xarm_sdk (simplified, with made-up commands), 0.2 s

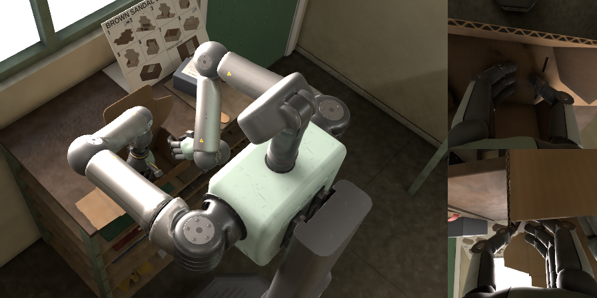R 496 -131 926, 79 -6 -61, 8 100 1, 13, tips 0 -20 145, 23 20 147, 0 11 146, -23 10 147. L 508 34 861, 0 5 -100, 2 100 5, 23, tips 0 21 145, 23 -18 147, 0 -20 146, -23 -19 146. Base. Camera -224 608 2348, 34 -47 -81, -74 -67 8
right.set_servo_cartesian([495.7, -131.2, 926.4, 179.2, 52.5, 174.6])
right.set_gripper_position(91)
right.move_thumb(0.0, -20.0, 144.9)
right.move_index(23.0, 19.9, 147.2)
right.move_middle(0.0, 11.2, 146.2)
right.move_ring(-23.0, 10.1, 146.6)
left.set_servo_cartesian([507.7, 34.0, 861.3, 177.0, 0.1, 178.8])
left.set_gripper_position(156)
left.move_thumb(0.0, 20.7, 144.9)
left.move_index(23.0, -18.1, 146.5)
left.move_middle(0.0, -20.0, 146.4)
left.move_ring(-23.0, -19.1, 146.5)
base.move(0.0, 0.0, 0.0)

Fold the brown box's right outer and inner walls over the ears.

right.set_servo_cartesian([496.5, -131.3, 925.5, 179.8, 52.4, 174.9])
right.set_gripper_position(63)
right.move_thumb(0.0, -19.5, 144.8)
right.move_index(23.0, 18.7, 146.2)
right.move_middle(0.0, 7.1, 146.2)
right.move_ring(-23.0, 6.0, 146.6)
left.set_servo_cartesian([505.5, 37.0, 849.5, 175.9, -0.2, 178.9])
left.set_gripper_position(185)
left.move_thumb(0.0, 20.6, 145.0)
left.move_index(23.0, -24.1, 149.0)
left.move_middle(0.0, -24.7, 148.1)
left.move_ring(-23.0, -24.0, 148.1)
